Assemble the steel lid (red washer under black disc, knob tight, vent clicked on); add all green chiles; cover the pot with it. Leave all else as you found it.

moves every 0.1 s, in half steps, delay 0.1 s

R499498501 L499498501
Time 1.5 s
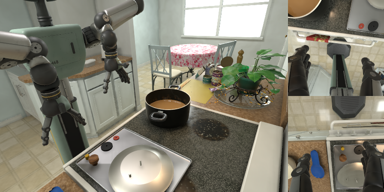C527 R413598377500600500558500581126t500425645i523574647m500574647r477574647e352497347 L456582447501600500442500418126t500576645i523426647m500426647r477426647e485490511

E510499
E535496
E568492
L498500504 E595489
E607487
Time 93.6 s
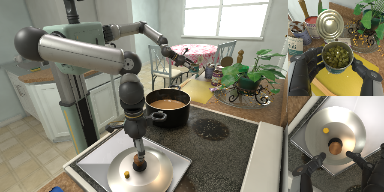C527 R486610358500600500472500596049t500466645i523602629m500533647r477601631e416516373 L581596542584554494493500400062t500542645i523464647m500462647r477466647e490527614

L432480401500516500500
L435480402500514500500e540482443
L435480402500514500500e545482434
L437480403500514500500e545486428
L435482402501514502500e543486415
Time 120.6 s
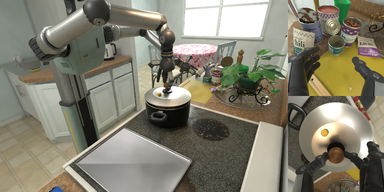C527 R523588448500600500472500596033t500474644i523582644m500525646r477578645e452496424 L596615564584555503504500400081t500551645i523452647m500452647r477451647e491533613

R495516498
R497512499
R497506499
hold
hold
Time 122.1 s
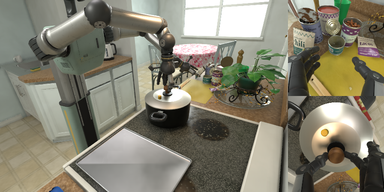C527 R523591448500600500472500596033t500474644i523582644m500525646r477578645e453498423 L596615565584555503504500400081t500551645i523452647m500452647r477451647e491533613

hold
hold
hold
R496498500t500513496m500479493
Rt500501500m500498500
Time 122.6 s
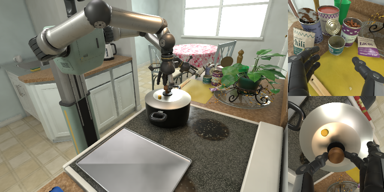C527 R523591448500600500472500596033t500474644i523582644m500525646r477578645e453498423 L596615565584555503504500400081t500551645i523452647m500452647r477451647e491533613

Rt500499500m500501500
hold
Rt500500499
Rt500500499m500501500
Rt500496500m500504500
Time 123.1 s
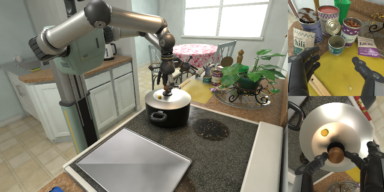C527 R523591448500600500472500596037t500472645i523582644m500527646r477578645e453498423 L596615565584555503504500400081t500551645i523452647m500452647r477451647e491533613

Rt500491500i500510494m500509500r500512494
Rt500490500i500515490m500509500r500514492
Rt500493500i500516489m500506500r500514492
Ri500512491r500512492
Ri500508494r500511491
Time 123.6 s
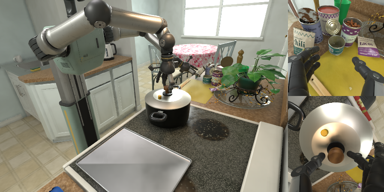C527 R523591448500600500472500596055t500463644i523596635m500536646r477592638e453498423 L596615565584555503504500400081t500551645i523452647m500452647r477451647e491533613

R497486497i500505496r500508493
R495462498
R486440493i500501499r500503497
R469424485
R457424477i500502498e465448480
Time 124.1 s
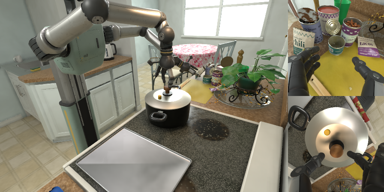C527 R521582447500600500472500596056t500462644i523601631m500536646r477602630e451494423 L596615565584555503504500400081t500551645i523452647m500452647r477451647e491533613

R450436472e458444479
R450450472e461456476
R459464477e471474478
R470474482
R483488492i500503497
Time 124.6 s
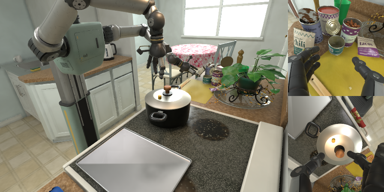C527 R510568441501600500472500596056t500462644i523601631m500536646r477602629e440482415 L595615564584555503504500400081t500551645i523452647m500452647r477451647e491533613

hold
hold
hold
hold
hold
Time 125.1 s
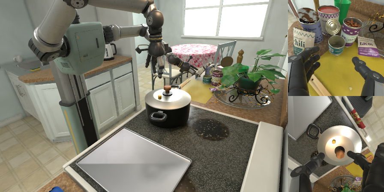C527 R509567441500600500472500596056t500462644i523601631m500536646r477602629e439480414 L596615565584555503504500400081t500551645i523452647m500452647r477451647e491533613

hold
hold
hold
hold
hold
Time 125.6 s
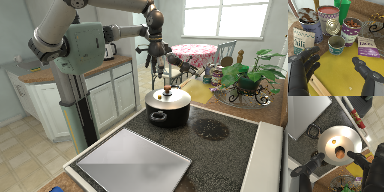C527 R509567441500600500472500596056t500462644i523601631m500536646r477602629e439480414 L596615565584555503504500400081t500551645i523452647m500452647r477451647e491533613

hold
hold
hold
hold
hold
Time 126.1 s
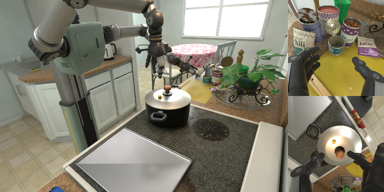C527 R509567441500600500472500596056t500462644i523601631m500536646r477602629e439480414 L596615565584555503504500400081t500551645i523452647m500452647r477451647e491533613

done
